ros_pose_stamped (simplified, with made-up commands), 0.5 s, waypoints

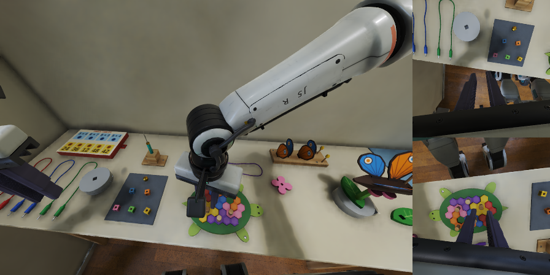R 301 -23 103, 0 0 -100, 42 91 0, 24. L 310 331 198, 0 0 -100, 13 -99 0, 23. Base. Camera 151 -7 494, 71 -6 -70, -8 -100 0
right_pose: {position: {x: 0.3007, y: -0.0234, z: 0.1032}, orientation: {x: 0.215, y: 0.977, z: 0.001, w: 0.001}}
right_gripper: {position: 0.0235}
left_pose: {position: {x: 0.3096, y: 0.3306, z: 0.1983}, orientation: {x: -0.998, y: -0.063, z: -0.001, w: 0.001}}
left_gripper: {position: 0.0226}
base: {forward: 0.0000, left: 0.0000, turn_left: 0.000}

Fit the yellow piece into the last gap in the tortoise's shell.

right_pose: {position: {x: 0.3005, y: -0.0234, z: 0.1454}, orientation: {x: 0.215, y: 0.977, z: 0.000, w: -0.001}}
right_gripper: {position: 0.0953}
left_pose: {position: {x: 0.3096, y: 0.3307, z: 0.1983}, orientation: {x: -0.998, y: -0.064, z: 0.000, w: 0.000}}
